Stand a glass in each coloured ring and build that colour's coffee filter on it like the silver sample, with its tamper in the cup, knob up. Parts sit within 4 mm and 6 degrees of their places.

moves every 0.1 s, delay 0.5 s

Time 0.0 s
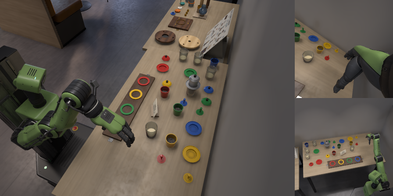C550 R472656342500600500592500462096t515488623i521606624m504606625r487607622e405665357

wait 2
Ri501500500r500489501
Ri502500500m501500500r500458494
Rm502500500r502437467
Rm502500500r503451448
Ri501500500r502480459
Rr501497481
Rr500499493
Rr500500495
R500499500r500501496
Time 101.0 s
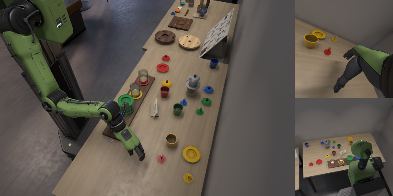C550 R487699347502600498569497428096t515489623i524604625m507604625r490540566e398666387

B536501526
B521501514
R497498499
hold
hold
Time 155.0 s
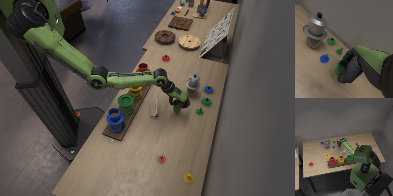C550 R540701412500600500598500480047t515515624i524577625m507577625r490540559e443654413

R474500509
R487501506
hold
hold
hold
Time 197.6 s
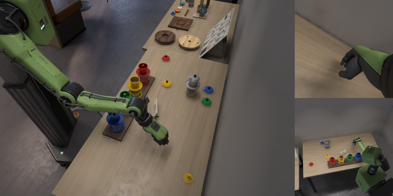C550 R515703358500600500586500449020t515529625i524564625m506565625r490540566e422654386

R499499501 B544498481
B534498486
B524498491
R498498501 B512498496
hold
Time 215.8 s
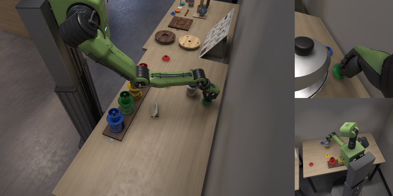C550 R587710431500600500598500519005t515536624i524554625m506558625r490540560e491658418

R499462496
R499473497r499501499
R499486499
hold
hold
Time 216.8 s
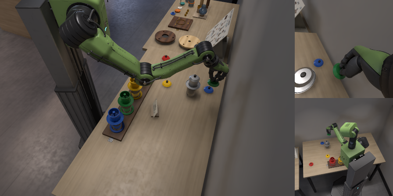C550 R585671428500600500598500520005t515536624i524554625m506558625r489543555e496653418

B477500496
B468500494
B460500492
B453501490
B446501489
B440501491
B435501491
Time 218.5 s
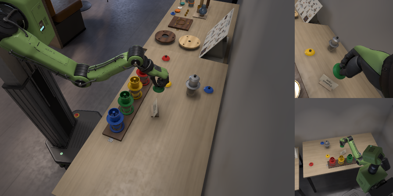C550 R510671418500600500599500511005t515536624i524554625m506558625r489543555e425653416

B469500494
B477500495
B486500497
hold
Rt502509497
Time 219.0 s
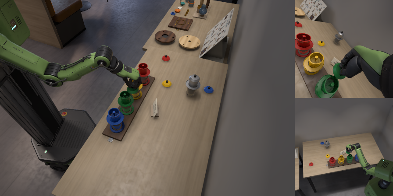C550 R479670416500600500600500508005t515536624i524554625m506558625r489543555e392653417

hold
hold
hold
R499499500
hold
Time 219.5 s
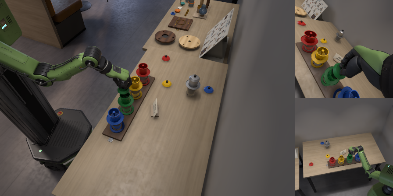C550 R470670415500600500600500507005t515536624i524554625m506558625r489543555e381653417

hold
hold
hold
R499501499
R499503498500501500500
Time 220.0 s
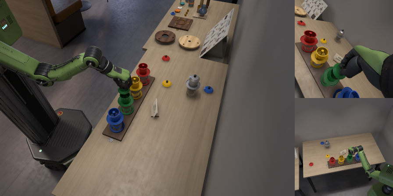C550 R470671415500600500600500507005t515536624i524554625m506557625r489543555e381653417

R499503499
hold
hold
R500509501
R501517501
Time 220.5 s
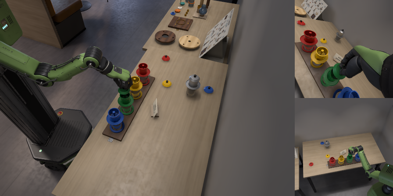C550 R470671415500600500600500507005t515536624i524554625m506557625r489543555e381653417

R501518501
R500514500
R500508500
hold
hold
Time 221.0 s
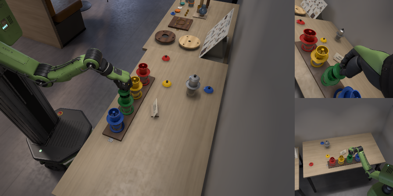C550 R470674415500600500600500506005t515536624i524554625m506557625r489543555e380654417

hold
R500499500t501505499i499498500m500497499
R500498500t500499500i500499500m500499500
Rt500498500i500501500m500502500
R500498500t500498500i500503500m500503500
R500492500t500497500i500504500m500504500
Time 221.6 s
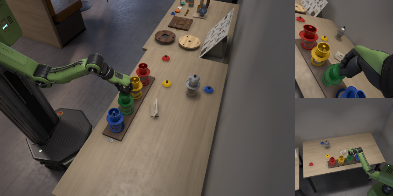C550 R470679415500600500600500506005t515536624i524554625m506557625r489543555e379656417

R500485500t500494500i500510500m500507500r500499503
R500481501t500495500m500505500r501498506
R500482501i499506500r501497507
R500489500r500499506
R500496500r500500504
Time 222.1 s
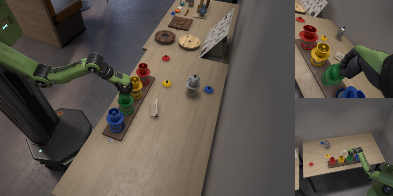C550 R470678415500600500600500506010t515533624i524556626m506560625r489543555e379656417

Rr500500503
hold
hold
B505500507
B514500518
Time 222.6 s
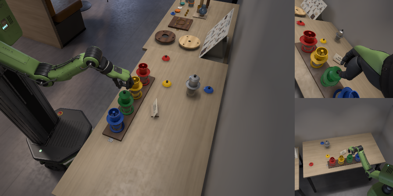C550 R470670415500600500600500506023t515528624i524565626m506566625r490540564e381653417

R502501501500500500500 B524501532
B533501545
B541502555
R502501501 B547503564
R501500502 B552503570
B555504573
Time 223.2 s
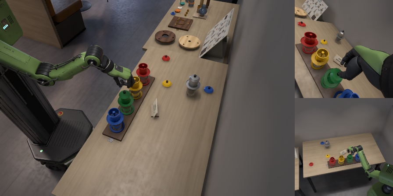C550 R473670418500600500600500508023t515528624i524565626m506566625r490540566e385653418

B557504576
B557504576
B555504572
B551504568
B546503561
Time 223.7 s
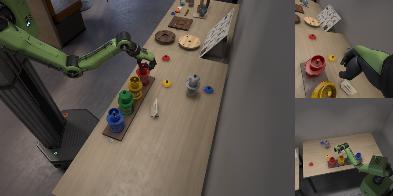C550 R501670453500600500596500529023t515528624i524565626m506566625r490540566e414653434

B539502550
R498499499 B531502540
B522501529
R498498498 B512501515
R498498497
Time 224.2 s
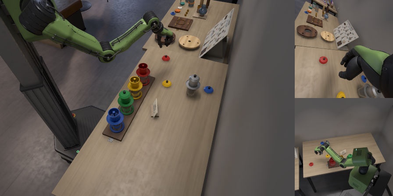C550 R526671506500600500584500555023t515528624i524565626m506566625r490540566e447653463

hold
hold
hold
hold
hold
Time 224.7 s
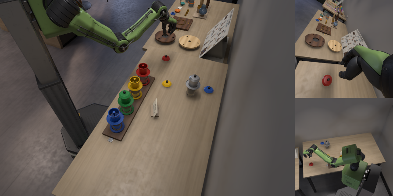C550 R533671534499600500576501566023t515528624i524565626m506566625r490540566e460653480

hold
hold
R500508500
R500519499
R500530498500501500500
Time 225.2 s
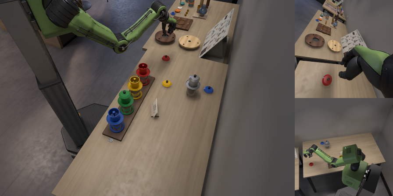C550 R532671533500600500576500565023t515528624i524565626m506566625r490540566e460654480

R501538497500502500500
R501544497500502500500
R500546498500502500500
R500544498
R501540497500502500500
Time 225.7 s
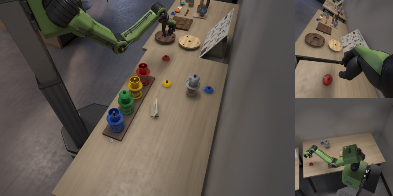C550 R532674533500600500576500565023t515528624i524565626m506566625r490540566e459655479

R501531498
R500521499
R500510500
R500503500
hold
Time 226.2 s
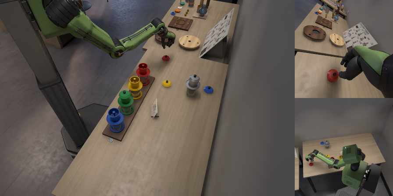C550 R532697532499600500578501563023t515528624i524565626m506566625r490540566e455659475

hold
R500506501
R500512502
R500514502
R500513501500500499500t500504500i500494500m500495500
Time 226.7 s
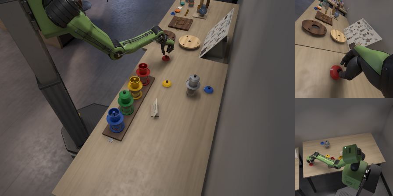C550 R532707531499600500578501562023t515528624i524565626m506566625r490540566e454660474

R500511500t500505500
R500508500t500505500i500493500m500494500
Rt500504500i500493500m500494500
R500501500t500504500i500493500m500494500
Rt500504500i500493499m500494499
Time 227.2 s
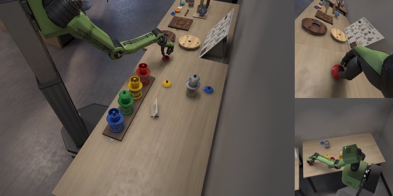C550 R533712532499600500578501562022t515528624i524565626m506565625r490540566e454660474

Rt500504499i500498499m500498499
Rt501508497i499498498m500498498r500500497
Rt501507497i499500499
R500500500t501505498i499499499r500500497
Rt500504499i499498499r500500497
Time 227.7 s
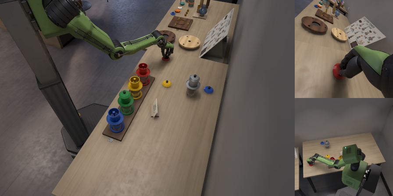C550 R533714532500600500578500562007t515533625i524554626m506557626r490540566e455660474

R500498500
R500492500
R499484499r500501498
R496479494500501500500
R493479488
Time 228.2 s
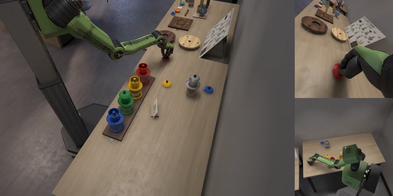C550 R533714532500600500578500562006t515535624i524555625m507557625r490540562e454660474

R490485479500503500500
R488493474500505500500
R489499476500504500500
R492501483500503500500i500498500r500501499
R496501491
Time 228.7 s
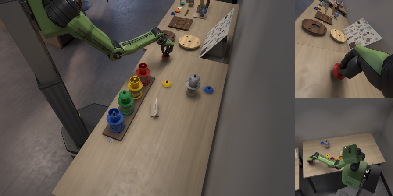C550 R532707530500600500579500562007t515534624i523554625m507557625r490541559e453661474

hold
R500500500499500501500
hold
hold
B499500500
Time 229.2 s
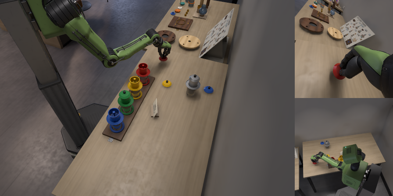C550 R526705519501600501583499556007t515534624i524555626m507557625r490542559e446667466

B490500500
B475500500
R498498498 B462500507
B460499513
B468499513
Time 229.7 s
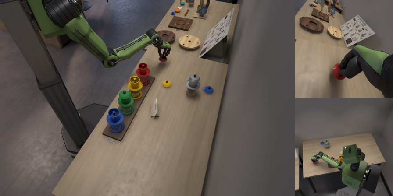C550 R526705519500600500583500556007t515534624i524554626m507557625r490542558e446667466

B484499511
R505504502
hold
hold
hold
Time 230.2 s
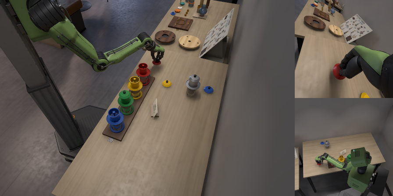C550 R513704508500600500584500555007t515534624i524554626m507557625r490542558e434667458

hold
hold
hold
hold
hold
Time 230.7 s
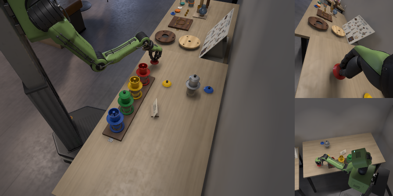C550 R511705511500600500582501557007t515534624i524554626m507557625r490542558e431667458

R497492494500501500500
R494483489500502500500
R491473482500504500500
R489466476500505500500
R487461473500506500500t500506498i500499499m499496498
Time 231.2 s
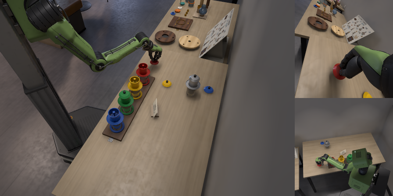C550 R511705510500600500583500556007t515534624i524554626m507557625r490542558e431667457

R487460472500507500500
R487460472499508501500t500507498i500498499r500500499
R487462471499508501500
R487471472500509500500t499507498m500495498r500501498
R486481471500509500500
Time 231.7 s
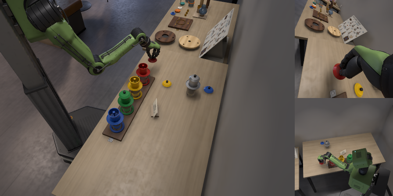C550 R507692502500600500586500551006t515534624i524554626m507557625r490542558e429669453

R484489467499511501500
R484495465499513501500
R487499470500511500500
R490500478500508500500
R494500488
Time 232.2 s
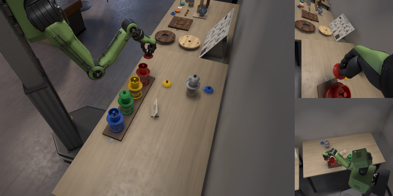C550 R500674486500600500593499537005t515536624i524554625m506557625r490543556e430670445

hold
hold
R501500500500500500500
hold
R500501500
